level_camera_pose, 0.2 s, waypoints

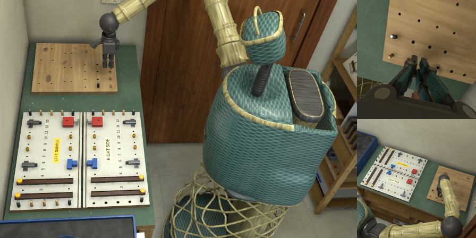R -147 1374 1626, 0 100 1, -15 -1 99, 8. Base. Camera 1472, 10 72 69, 99 -14 0
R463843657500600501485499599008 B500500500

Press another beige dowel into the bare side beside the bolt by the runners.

R466842644500600501485499599001
